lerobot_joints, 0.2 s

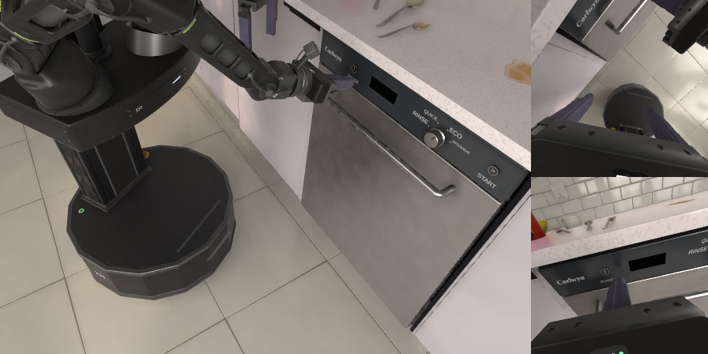R joints -10 55 14 105 -42 -30 -7, 573 219 818, 47 81 -35, 87 -50 0, 0. L joints -15 -9 -8 137 -25 57 22, 332 215 864, 0 0 -100, 0 -100 0, 110. Torso joints 445. Camera 775 -554 1340, -32 59 -74, 87 49 1
{"right_j1.pos": -10.3, "right_j2.pos": 55.1, "right_j3.pos": 14.4, "right_j4.pos": 105.3, "right_j5.pos": -41.7, "right_j6.pos": -29.7, "right_j7.pos": -6.9, "right_grip.pos": 0, "left_j1.pos": -15.0, "left_j2.pos": -9.3, "left_j3.pos": -8.0, "left_j4.pos": 137.2, "left_j5.pos": -25.4, "left_j6.pos": 57.4, "left_j7.pos": 22.1, "left_grip.pos": 100, "t1.pos": 444.8}

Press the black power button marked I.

{"right_j1.pos": -15.0, "right_j2.pos": 55.9, "right_j3.pos": 13.4, "right_j4.pos": 105.5, "right_j5.pos": -35.1, "right_j6.pos": -30.9, "right_j7.pos": -10.1, "right_grip.pos": 0, "left_j1.pos": -15.0, "left_j2.pos": -9.2, "left_j3.pos": -8.0, "left_j4.pos": 137.2, "left_j5.pos": -25.4, "left_j6.pos": 57.3, "left_j7.pos": 22.0, "left_grip.pos": 100, "t1.pos": 444.7}
